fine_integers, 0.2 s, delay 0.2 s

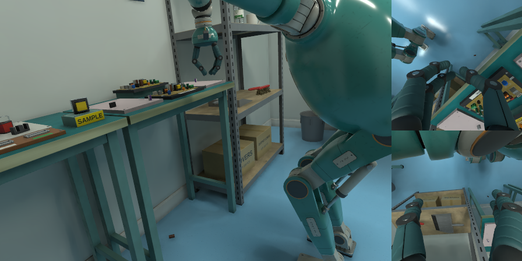R 220 -283 1036, 1 -1 -100, 0 100 -1, 126, tips 0 -75 146, 12 74 147, -12 74 147. L 373 270 894, 0 1 -100, 80 60 0, 11, tips 0 14 145, 12 -20 146, -12 -9 147. Base. Camera -155 1001 949, 62 -73 -29, -78 -62 -12
21982,-28280,103554,11,31343,-98,12610,0,-7489,14559,1151,7364,14674,-1152,7364,14674,37304,26989,89374,-14102,-28018,-69,1099,0,1358,14504,1152,-1990,14626,-1151,-913,14657,0,0,0

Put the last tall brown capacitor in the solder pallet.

22003,-28269,103578,12,31344,-99,12610,0,-7487,14560,1151,7360,14675,-1152,7360,14675,37191,27044,87782,-14623,-27751,-68,3572,0,2758,14504,1152,-2590,14625,-1151,-2613,14657,-37,0,0
